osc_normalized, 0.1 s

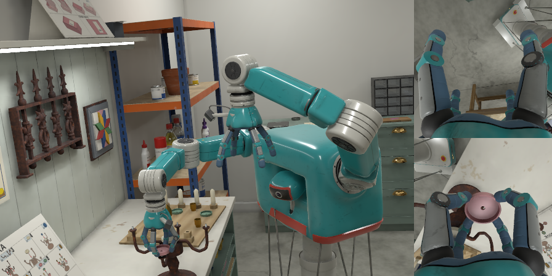R 543 -25 178, -1 -2 -100, 77 -64 0, 50, tips 0 -32 122, 31 0 123, 0 32 123, -32 0 123. L 384 274 490, 0 0 -100, 0 -100 0, 126, tips 0 73 123, 73 0 123, 0 -73 123, -73 0 123. Base. Camera 891 1271 774, -37 -91 -20, -91 39 -9

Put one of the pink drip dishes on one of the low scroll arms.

[0.000, 0.003, -0.010, 0.000, 0.000, 0.000, 0.44, 0.000, 0.000, 0.000, 0.000, 0.000, 0.000, 0.000, 0.000, 0.000, 0.000, 0.000, 0.000, 0.000, 0.000, 0.000, 0.000, 0.000, 0.000, -1.00, 0.000, 0.000, 0.000, 0.000, 0.000, 0.000, 0.000, 0.000, 0.000, 0.000, 0.000, 0.000, 0.000, 0.000, 0.000]
